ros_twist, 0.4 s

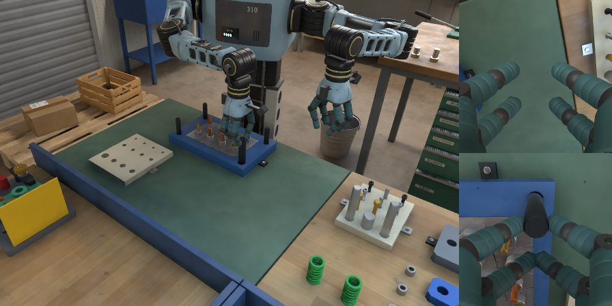R 487 118 992, 0 0 -100, 95 -30 0, 16, tips 18 -16 131, 19 17 131, -19 6 128, -19 -6 127. L 459 359 1067, 0 0 -100, 55 83 0, 27, tips 18 21 131, 19 -22 131, -19 -21 131, -19 21 131. Base. Camera 1346 405 1570, -77 -28 -57, -35 94 1

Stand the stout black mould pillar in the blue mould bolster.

right_twist: {linear: {x: 0.003, y: -0.001, z: -0.047}, angular: {x: 0.00, y: 0.00, z: 0.00}}
right_gripper: {position: 0.001}
right_thumb: {thumb_x: 0.000, thumb_y: 0.000, thumb_z: 0.000}
right_index: {index_x: 0.000, index_y: 0.000, index_z: 0.000}
right_middle: {middle_x: 0.000, middle_y: 0.000, middle_z: 0.000}
right_ring: {ring_x: 0.000, ring_y: 0.000, ring_z: 0.000}
left_twist: {linear: {x: 0.000, y: 0.000, z: 0.000}, angular: {x: 0.00, y: 0.00, z: 0.00}}
left_gripper: {position: 0.027}
left_thumb: {thumb_x: 0.000, thumb_y: 0.000, thumb_z: 0.000}
left_index: {index_x: 0.000, index_y: 0.000, index_z: 0.000}
left_middle: {middle_x: 0.000, middle_y: 0.000, middle_z: 0.000}
left_ring: {ring_x: 0.000, ring_y: 0.000, ring_z: 0.000}
cmd_vel: {linear: {x: 0.000, y: 0.000}, angular: {z: 0.000}}
